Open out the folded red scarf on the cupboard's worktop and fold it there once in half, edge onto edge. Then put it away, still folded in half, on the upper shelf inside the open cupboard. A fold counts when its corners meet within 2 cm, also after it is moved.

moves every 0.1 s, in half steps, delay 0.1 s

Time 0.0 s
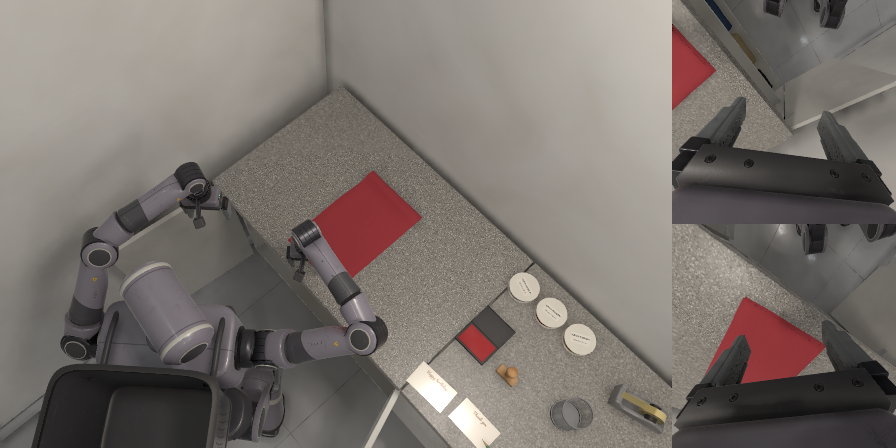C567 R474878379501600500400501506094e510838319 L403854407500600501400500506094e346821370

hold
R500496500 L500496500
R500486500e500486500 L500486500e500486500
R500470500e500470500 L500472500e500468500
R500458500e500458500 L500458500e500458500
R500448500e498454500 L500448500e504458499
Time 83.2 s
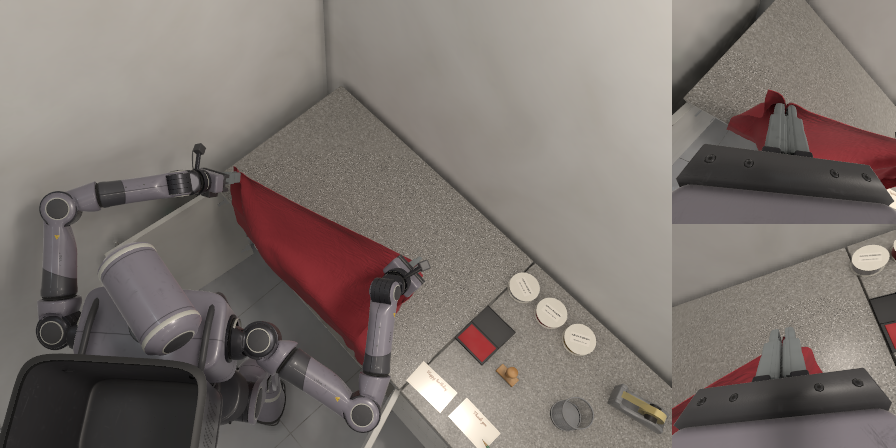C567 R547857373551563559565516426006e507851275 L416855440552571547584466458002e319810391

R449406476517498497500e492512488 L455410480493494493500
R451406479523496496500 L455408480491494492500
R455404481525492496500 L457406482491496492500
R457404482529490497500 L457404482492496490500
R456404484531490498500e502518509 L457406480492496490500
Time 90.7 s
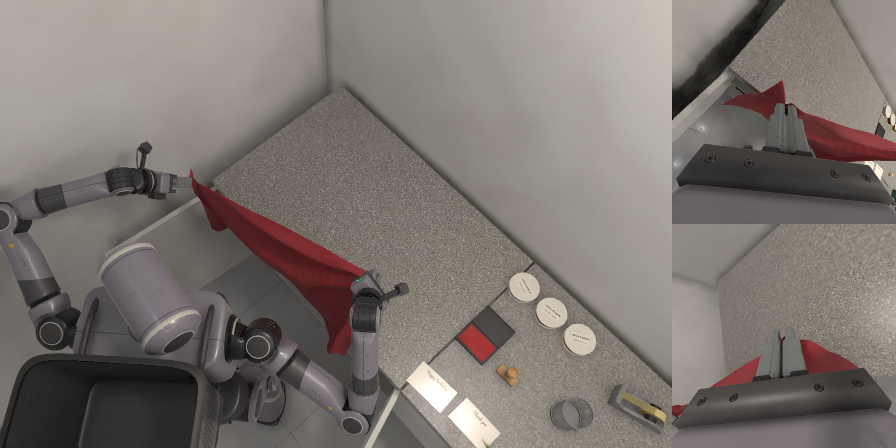C567 R518849363515570570559551437006e504864276 L389849430554575538583459462002e290812385

R557556553486502479500e519480520 L542558526508504501500
R557556555486502479500e521476520 L542556526508504501500
R559556554487502481500e522474526 L542558524508504501500
R557556555489500482500e522474533 L542558524508504501500
R557556555489500484500e524476537 L544556524510504502500
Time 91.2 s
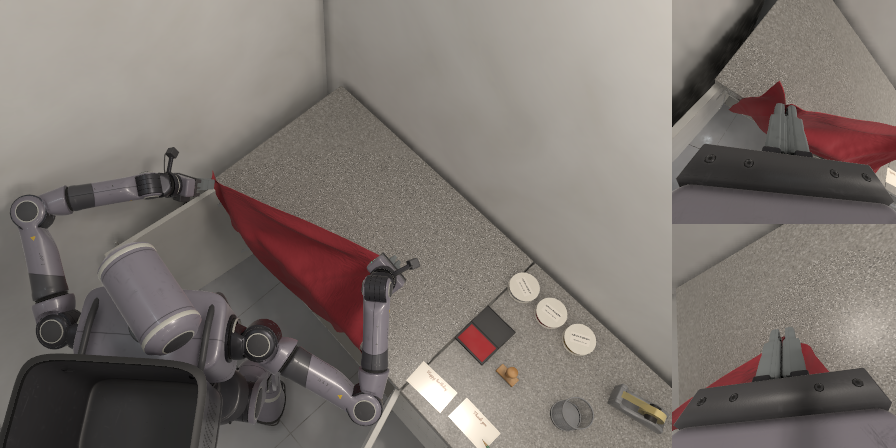C567 R534865377528575559564531430006e509858281 L401865437554573541582464456002e301818392

R557554553491500484500 L544556526510504502500
R559552556493500484500 L544554526508504499500
R559552558495500485500 L544554524508504499500e550526513
R559550558494498487500 L546552525512504500500
R561550556494498487500 L546552525512504500500
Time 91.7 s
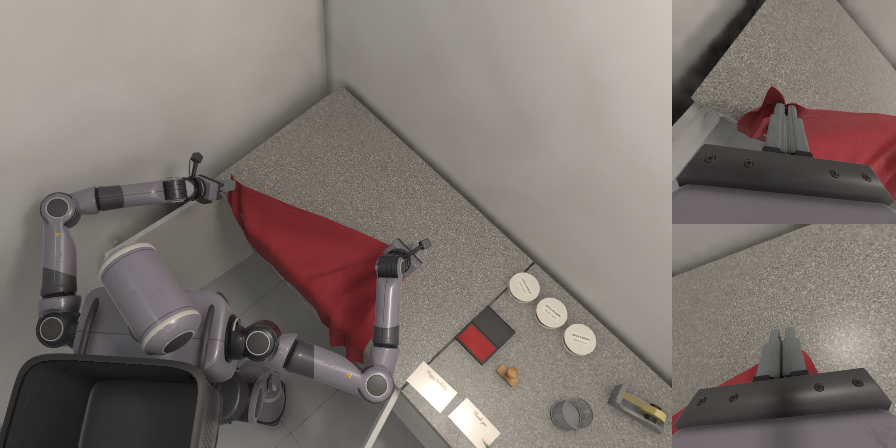C567 R549880392538576553568516428006e515852292 L413880444555570545580469449002e314825397

R561550558497498485500 L547552523512502500500
R559548558497496485500 L549550523514502499500
R561546558498496487500 L551548524516504499500
R562546560500496488500 L550548525516504499500
R560546560502496488500 L550542525518504499500
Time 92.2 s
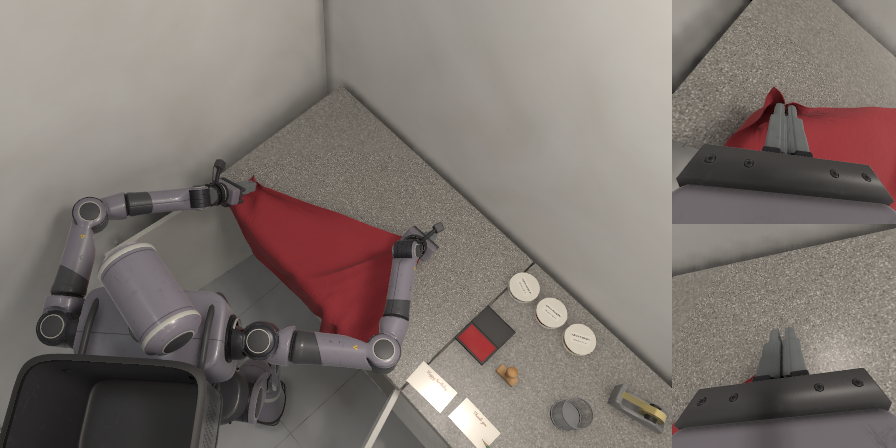C567 R567895409546572552571504430006e520845313 L428895452557563552578476443002e332839398

R561544558504496489500 L551538524518502499500
R555538553506496491500 L547532521518502499500
R546532547508494491500 L540526517516502499500
R528516527 L523514510
L508504503504500499500
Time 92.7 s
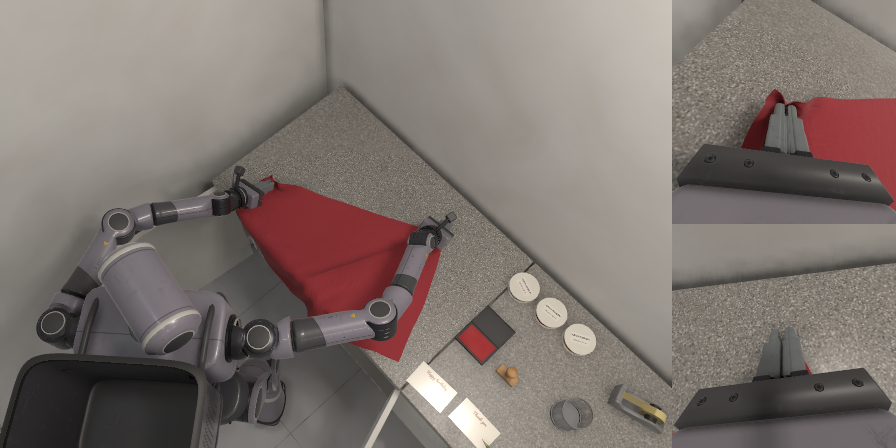C567 R580904422550566556574501433006e519844330 L438903456559555559577484438002e343849396

R500498500
hold
hold
hold
hold
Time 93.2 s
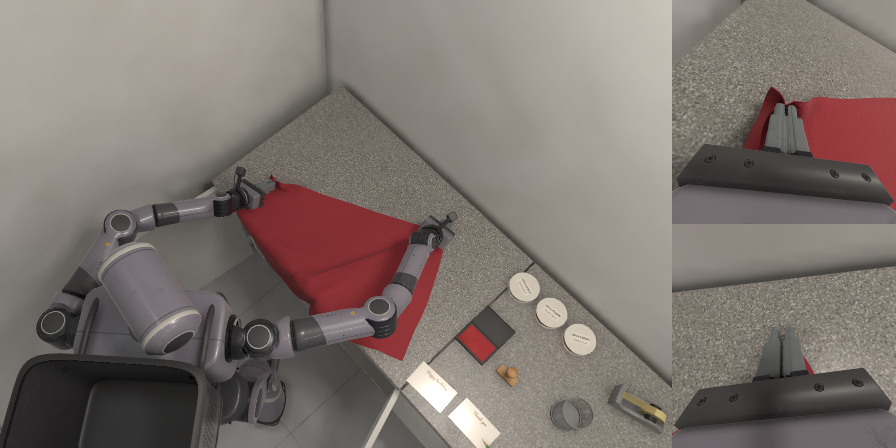C567 R580904422550566557574502433006e519845331 L439903457559554560577485438002e344850395

hold
hold
hold
hold
hold
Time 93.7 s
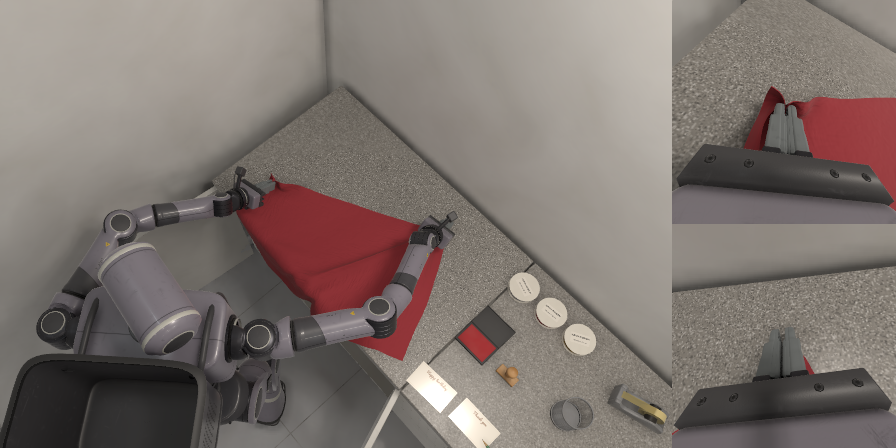C567 R580904422550566557574502433006e519845331 L439903457559554560577485438002e344850395

hold
hold
hold
R487458504502502502526 L494454497500502502534e491456506
R468418508502502509514e503490482 L485412495499502506528e478420508
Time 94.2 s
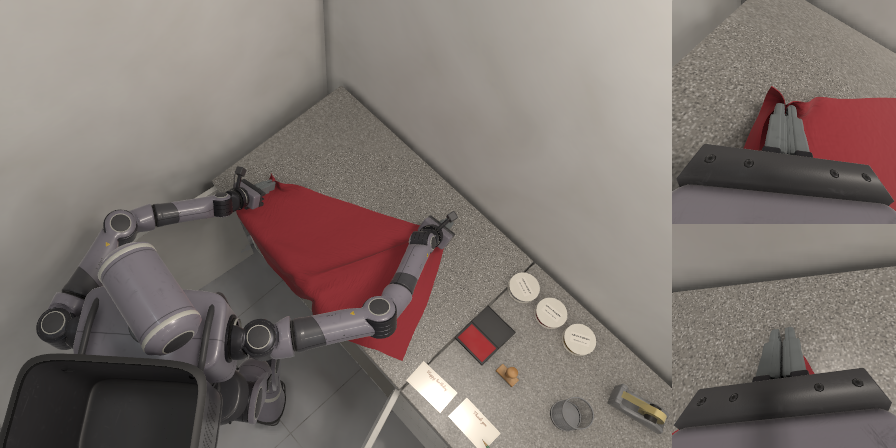C567 R579901422550566556574502433006e519844330 L438900456559555559577485438002e343847396

R432422516503504517500e505482474 L463418489496506511500e464418508
R398456522504506525504e503486484 L450452483493508515524e452434505
R381478527503508529500 L444474482493510517500e452450505
R377488526503508529478 L443482477493510517495e451460503
R375490526501506527500 L445484478493510515500e451462499
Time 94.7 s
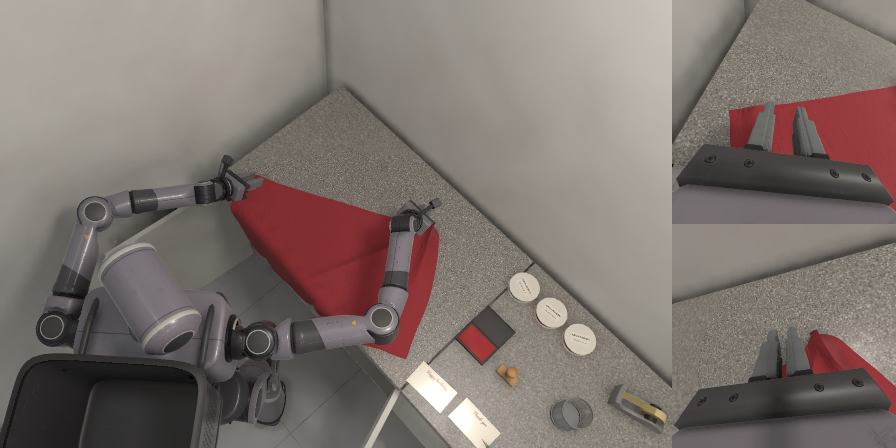C567 R557889427539573556569518429002e520841326 L427886453555564553574491434021e334832397

R375494528499502526495 L447486476492510513500
R375498526498500524500 L452486473492510513500
R375504526498498520500 L457484470494510511500
R377508526499496518500 L461482468495510507500
R377514526497494518500 L461484470495508507500
